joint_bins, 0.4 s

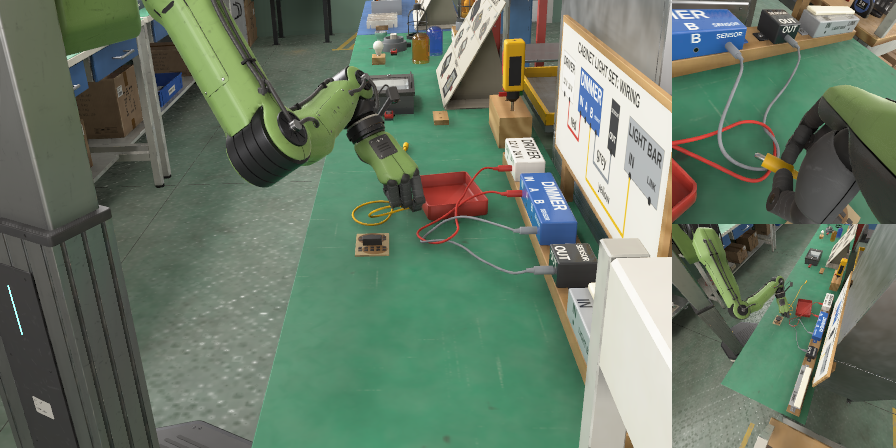R joints -15 36 114 -112 132, 298 -437 51, 18 -10 -98, -54 -84 -1, 0, tips 18 35 106, 19 56 108, 7 45 63, -10 42 56. Torso joints 792. Base. Camera -700 -961 553, 75 51 -42, 53 -84 -6

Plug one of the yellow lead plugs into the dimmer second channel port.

129 128 128 127 128 0 128 128 128 128 128 128 128 128 128 128 128 128 128 123 128 116
